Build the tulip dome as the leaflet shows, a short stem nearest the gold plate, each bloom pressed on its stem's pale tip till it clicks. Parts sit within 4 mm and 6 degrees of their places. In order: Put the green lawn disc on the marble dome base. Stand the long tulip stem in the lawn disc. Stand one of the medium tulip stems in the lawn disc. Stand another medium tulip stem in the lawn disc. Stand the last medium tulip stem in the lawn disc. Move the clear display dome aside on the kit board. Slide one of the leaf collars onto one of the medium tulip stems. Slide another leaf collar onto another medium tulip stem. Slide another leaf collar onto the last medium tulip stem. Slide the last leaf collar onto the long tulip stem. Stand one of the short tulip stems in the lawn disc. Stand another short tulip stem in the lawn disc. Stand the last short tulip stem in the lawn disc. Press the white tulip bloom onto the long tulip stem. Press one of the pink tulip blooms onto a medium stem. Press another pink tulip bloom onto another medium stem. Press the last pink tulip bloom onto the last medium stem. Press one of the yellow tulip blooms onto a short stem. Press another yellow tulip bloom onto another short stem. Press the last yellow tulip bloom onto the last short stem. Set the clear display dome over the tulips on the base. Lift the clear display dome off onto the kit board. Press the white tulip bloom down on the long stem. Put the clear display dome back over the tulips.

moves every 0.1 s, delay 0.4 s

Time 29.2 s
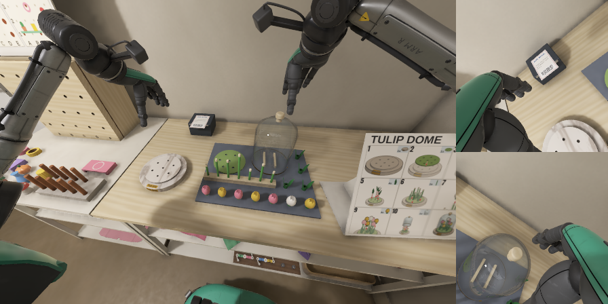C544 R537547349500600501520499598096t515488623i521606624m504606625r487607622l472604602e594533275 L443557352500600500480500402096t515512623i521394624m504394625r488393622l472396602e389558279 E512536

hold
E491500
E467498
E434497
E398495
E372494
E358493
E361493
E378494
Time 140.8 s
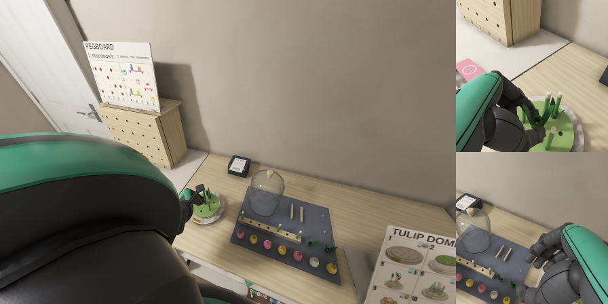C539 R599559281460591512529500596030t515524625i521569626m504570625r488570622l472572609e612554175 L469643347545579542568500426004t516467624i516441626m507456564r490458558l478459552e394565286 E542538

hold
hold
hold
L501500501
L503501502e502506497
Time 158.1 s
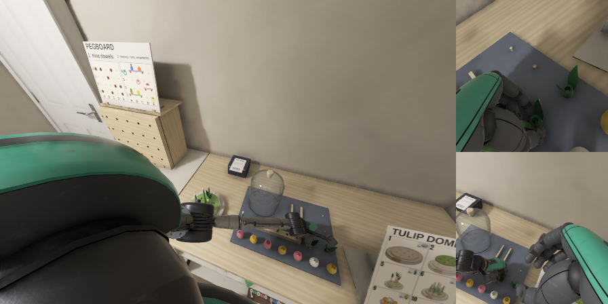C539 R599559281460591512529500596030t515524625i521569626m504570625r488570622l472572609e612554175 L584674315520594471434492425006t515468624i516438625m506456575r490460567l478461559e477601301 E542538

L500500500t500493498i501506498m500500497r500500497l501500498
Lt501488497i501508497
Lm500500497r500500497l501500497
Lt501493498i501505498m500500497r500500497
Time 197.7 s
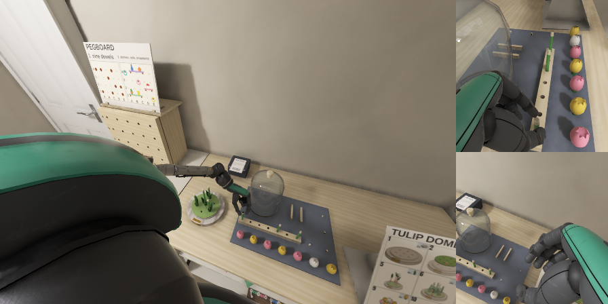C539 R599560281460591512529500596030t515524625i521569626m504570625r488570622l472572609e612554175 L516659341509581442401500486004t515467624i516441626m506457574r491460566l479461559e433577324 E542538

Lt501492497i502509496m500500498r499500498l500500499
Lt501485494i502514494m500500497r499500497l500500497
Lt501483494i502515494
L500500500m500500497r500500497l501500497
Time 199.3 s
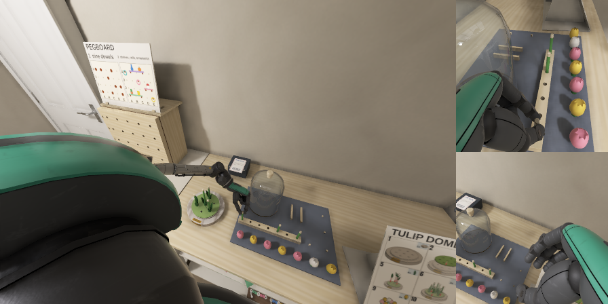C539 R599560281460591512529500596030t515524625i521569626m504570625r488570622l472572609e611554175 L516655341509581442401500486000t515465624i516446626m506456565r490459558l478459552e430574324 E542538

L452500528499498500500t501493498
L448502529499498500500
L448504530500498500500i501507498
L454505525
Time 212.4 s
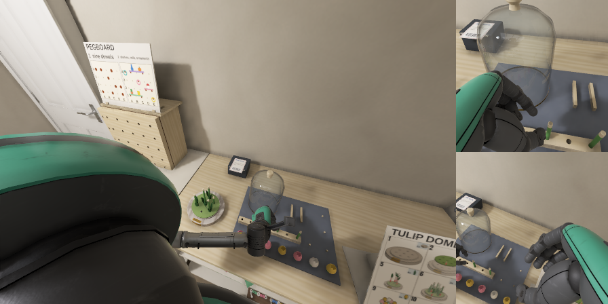C539 R599560281460591512529500596030t515524625i521569626m504570625r488570622l472572609e612554175 L547651326558581509514500401008t515470624i515436625m507456574r490460566l479461559e438604291 E542538

L505507500
L502502500
hold
Lt500498500i500502500
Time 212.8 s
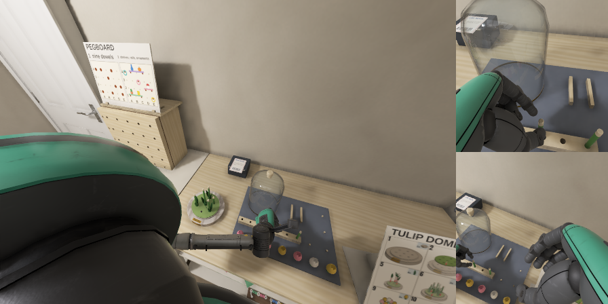C539 R599560281460591512529500596030t515524625i521569626m504570625r488570622l472572609e611554175 L551657327558581509514500401008t515470624i515436625m507456574r490460566l479461559e442606291 E542538

Lt500496500i500504500
hold
Lt500497500i500504500
Lt500497500i501504500
Lt500497500i501504500
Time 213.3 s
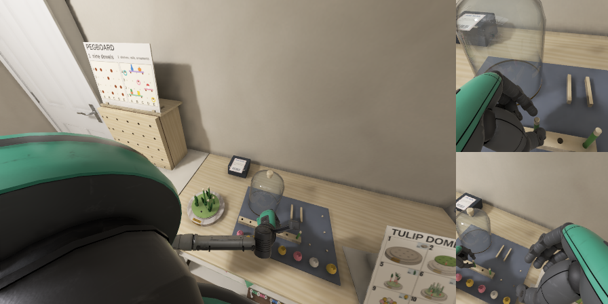C539 R599560281460591512529500596030t515524625i521569626m504570625r488570622l472572609e611554175 L552659327558581508514500401007t515469624i515437625m507456574r490460566l479461559e443606290 E542538

Lt500497500i501504500
Lt500497500i500504500
Lt500498499i500503499
Lt500492497i501508496m500500497r500500498l500500498
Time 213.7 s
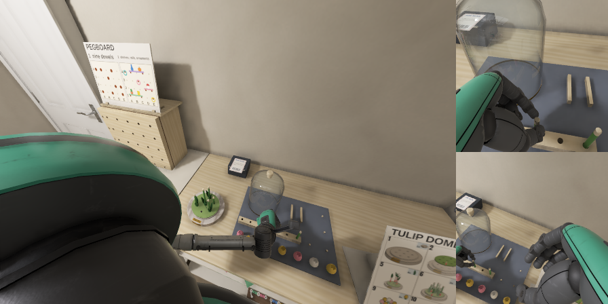C539 R599560281460591512529500596030t515524625i521569626m504570625r488570622l472572609e611554175 L552659327558581508514500401001t515465624i516442625m507456574r490460566l479461559e443606290 E542538

Lt501486495i502513494r500500497
Lt501485495i502513495m500500497l501500497
Lt502486495m500500497r500500497
Lm500500497r500500497l501499498
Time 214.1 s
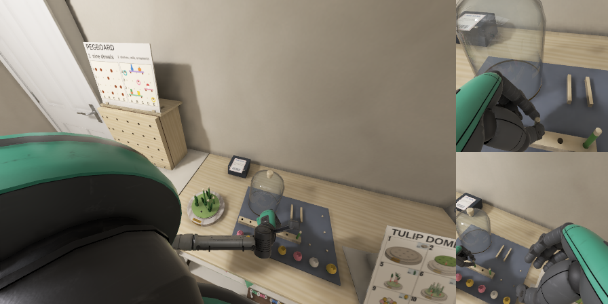C539 R599560281460591512529500596030t515524625i521569626m504570625r488570622l472572609e611554175 L552658327558581509514500401000t515464624i516444626m507456574r490460566l479461559e443606290 E542538

Li502514495m500500497l501500498
Lt502488496m500500497r500500497l500500498
hold
Lm500500497r500499497l500500498
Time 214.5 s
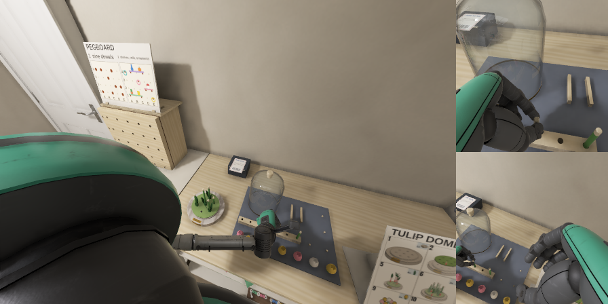C539 R599560281460591512529500596030t515524625i521569626m504570625r488570622l472572609e611554175 L552659327558581508514500401000t515462623i516445625m507456570r490460563l479461556e443606290 E542538

L500494500
L500484500m500500497r500499498l500499498
L499477500500499500500
L498475500m500499498r499499498
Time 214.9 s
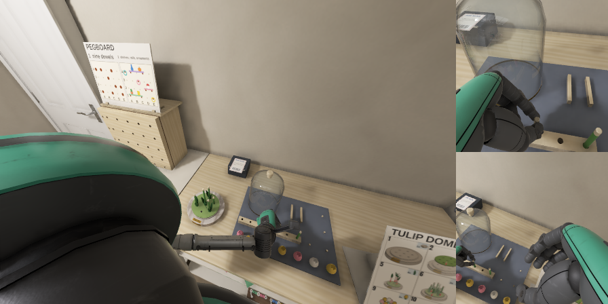C539 R599560281460591512529500596030t515524625i521569626m504570625r488570622l472572609e611554175 L552659327558581508514500401000t515462624i516445625m507456567r490460559l479460554e443606290 E542538

L490480500500496500500
L477488502500491500500m500499499l500499499e486497497
L464495503500485500500e480497492
L456498504500482499500t503487495r500499499e477496488
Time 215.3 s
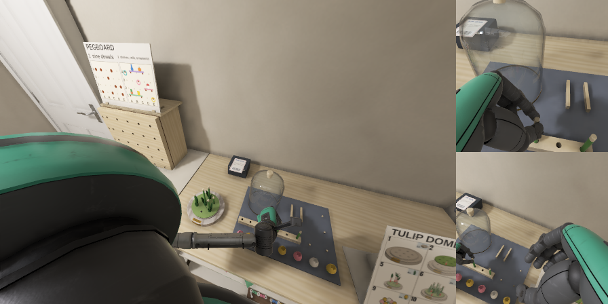C539 R599560281460591512529500596030t515524625i521569626m504570625r488570622l472572609e611554175 L551651327558581509515500401000t515462624i516445625m507456564r490459557l479459552e442605291 E542538

L452499503500480500500e476496485
L450500504500480500500
L450500504500479500500
L451499504500479500500
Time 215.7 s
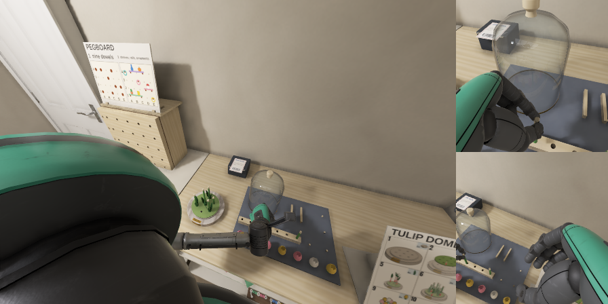C539 R599560281460591512529500596030t515524625i521569626m504570625r488570622l472572609e611554175 L539648328556581519532500405000t515462624i516445625m507455563r490458556l478458551e435604288 E542538

L451499504500479500500e481493487
L450500505500480500500e481491489
L450500505501479501500e482491488
L450499505501479501500e484492486
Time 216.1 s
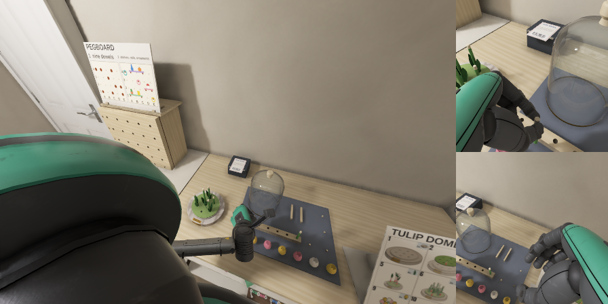C539 R599560281460591512529500596030t515524625i521569626m504570625r488570622l472572609e612554175 L519647330549581533557499418000t515462623i516445625m507455563r490457556l478458551e426602282 E542538

L451499505500479500500e485492487
L451500505500479500500e486492484
L452499505500479500500e490495473
L452499505500480500500e496498462
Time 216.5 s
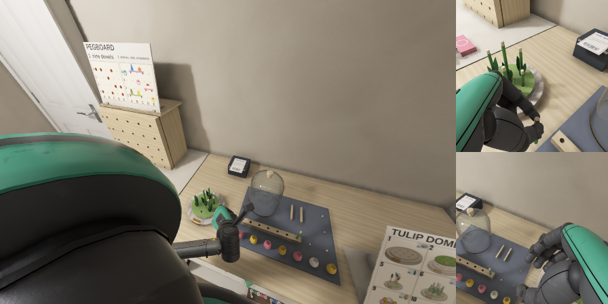C539 R599560281460591512529500596030t515524625i521569626m504570625r488570622l472572609e612554175 L498647332538581546577500437000t515462623i516445625m507455563r490457556l478458551e418598277 E542538

L454500506500481500500e500500463
L458501508500482501500e503501472
L470503513500486501500e510505481
L485507520500491501500e515510492
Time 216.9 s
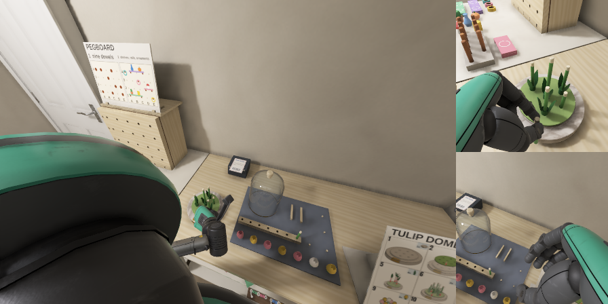C539 R599560281460591512529500596030t515524625i521569626m504570625r488570622l472572609e612554175 L478647335524581554592499461000t515462623i516445625m507455563r490457556l478458551e414595267 E542538

L497509525
L503510525
L504507519
L503503510
